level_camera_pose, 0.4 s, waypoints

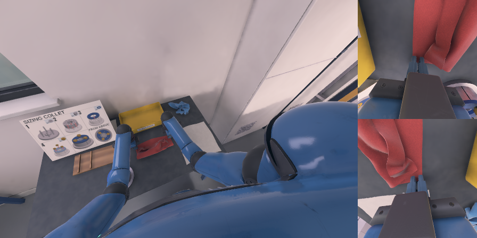R -71 834 451, -1 100 0, -38 0 93, 8. L -301 834 362, 0 100 0, 38 0 -93, 8. Base. Camera 848, 0 81 58, 100 0 0
R482709363499600500462500593008 L425709341500600500538500407008 B500500500

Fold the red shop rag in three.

R482709363500600500462500593000 L425709341500600500538500407005
